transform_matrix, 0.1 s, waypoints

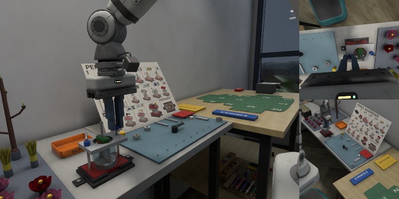R 500 168 107, 0 0 -100, 18 98 0, 12. Camera 184 458 245, 57 -80 -19, -82 -58 -5
matrix: -0.984 0.179 0.004 0.500 0.179 0.984 -0.003 0.168 -0.005 -0.002 -1.000 0.107; gripper: 0.012

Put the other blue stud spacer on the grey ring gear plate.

matrix: -0.982 0.187 0.005 0.500 0.187 0.982 0.000 0.168 -0.004 0.001 -1.000 0.095; gripper: 0.000
